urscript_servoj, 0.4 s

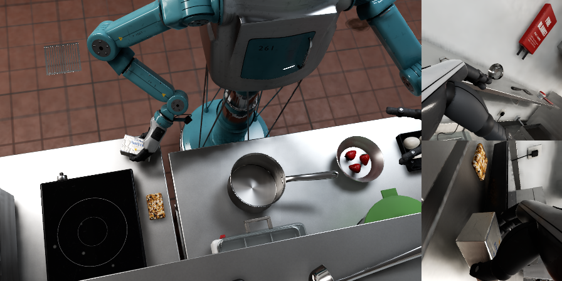R joints -18 58 -37 121 -24 -92 75, 232 -446 41, -14 -57 -81, 90 -40 14, 57, tips 16 10 124, 21 81 125, 4 83 125. L joints 63 29 -15 98 87 -64 62, 507 102 617, -12 -98 -16, -98 14 -14, 96, tips 15 12 123, 21 -106 124, 4 -106 125. Torso joints 495. Camera 761 -445 1461, -34 16 -93, 20 97 9
servoj([-0.3201, 1.0069, -0.6516, 2.1188, -0.4190, -1.6058, 1.3060]) # right
rq_move(103) # right
set_thumb([0.016, 0.010, 0.124]) # right
set_index([0.021, 0.081, 0.125]) # right
set_middle([0.004, 0.083, 0.125]) # right
servoj([1.1054, 0.4988, -0.2624, 1.7074, 1.5163, -1.1136, 1.0764]) # left
rq_move(0) # left
set_thumb([0.015, 0.012, 0.123]) # left
set_index([0.021, -0.106, 0.124]) # left
set_middle([0.004, -0.106, 0.125]) # left
set_torso([0.495])

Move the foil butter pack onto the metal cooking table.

servoj([-0.3136, 0.9774, -0.6647, 2.0641, -0.4423, -1.5689, 1.3190]) # right
rq_move(142) # right
set_thumb([0.016, 0.034, 0.121]) # right
set_index([0.020, 0.064, 0.123]) # right
set_middle([0.004, 0.076, 0.124]) # right
servoj([1.1045, 0.4992, -0.2618, 1.7079, 1.5167, -1.1131, 1.0761]) # left
